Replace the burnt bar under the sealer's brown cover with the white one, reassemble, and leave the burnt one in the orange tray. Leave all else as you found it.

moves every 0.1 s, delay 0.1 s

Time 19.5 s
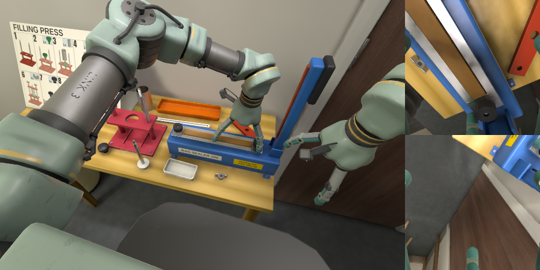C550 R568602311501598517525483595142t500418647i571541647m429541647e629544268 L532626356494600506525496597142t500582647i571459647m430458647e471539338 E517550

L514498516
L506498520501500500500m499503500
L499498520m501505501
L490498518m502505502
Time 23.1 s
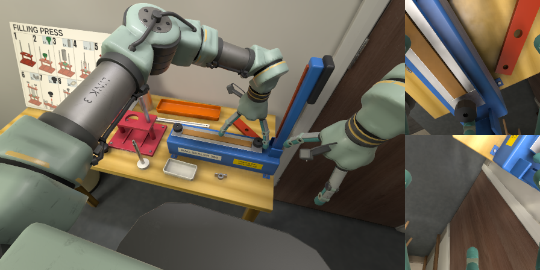C550 R568602311501598517525483595142t500418647i571541647m429541647e628544268 L535626362494600506526496597142t500582647i571459647m425452644e476541337 E517550

L485498514m502508502
L479498508m504507503
L477498501m507505503
L477499492m507503503
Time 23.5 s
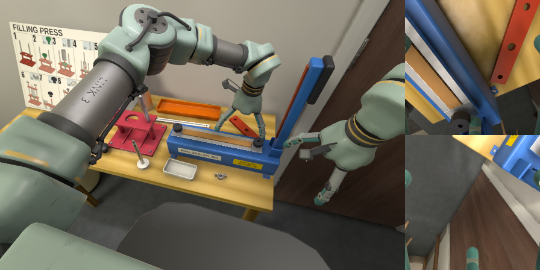C550 R568602311501598517525483595142t500418647i571541647m429541647e628544268 L530625367494600507525495597142t500582647i571459647m423463645e472541338 E517550

L481499484m508499503
L489500478
L497500476m503493500
L506499478m499494499
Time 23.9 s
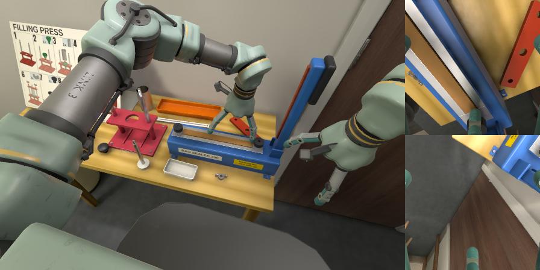C550 R568601311501598517525483595142t500418647i571541647m429541647e629544267 L526625362494600507525495597142t500582647i571459647m434466649e467540339 E517550

L512499481m495491497
L512499487m491493497
Lm489495496
Lm490497496
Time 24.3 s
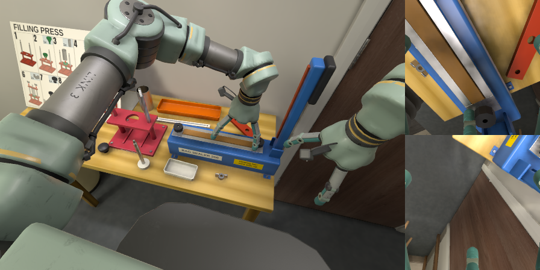C550 R568601311501598517525483595142t500418647i571541647m429541647e629544268 L529626357494600507526495596142t500582647i571459647m433456648e469539339 E517550

Lm492499497
Lm494500498
Lm495502498
L501498499m496503499
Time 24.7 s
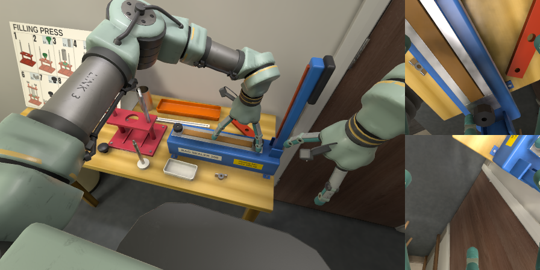C550 R568602311501598517525483595142t500418647i571541647m429541647e629544268 L530626357494600507526495597142t500582647i571459647m428455645e470539339 E517550

L508498500m496504499
L514498503m497504500
L517498508m498504500
L513499514m500505501
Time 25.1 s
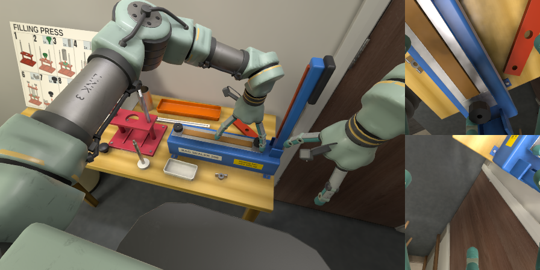C550 R568601311501598517525483595142t500418647i571541647m429541647e629544268 L534626358494600507526495596142t500582647i571459647m425457645e474540338 E517550

L506499518
L498499519m502504502
L490498517m503504502
L484498513m504503502
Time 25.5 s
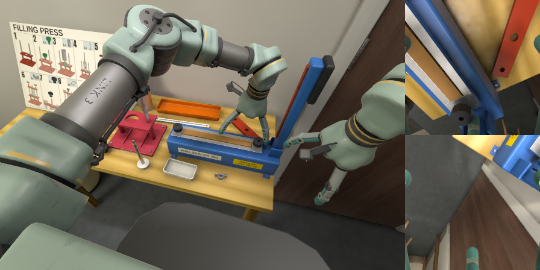C550 R568602311501598517525483595142t500418647i571541647m429541647e628544268 L535626364494600506526496597142t500582647i571459647m424459645e476542337 E517550

L479498507m506503502
L477499500m506502502
L479499491m505500502
L483499483m505496502
